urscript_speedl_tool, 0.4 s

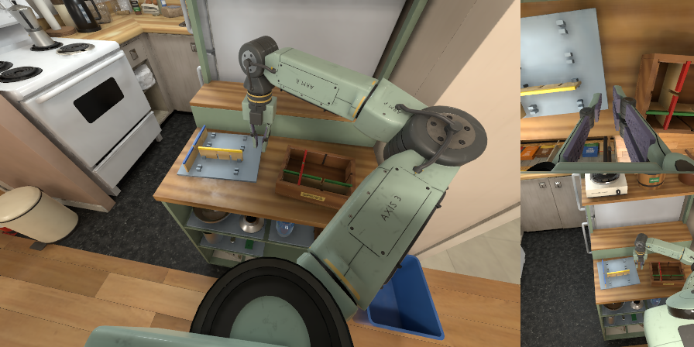R 0 401 464, 1 100 0, 97 -1 -24, 18. Camera 513, 0 77 64, 100 0 0

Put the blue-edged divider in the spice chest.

speedl(in_tool([0.021, -0.276, -0.001, 0.00, 0.01, -0.12]), a=5)
rq_move(217)
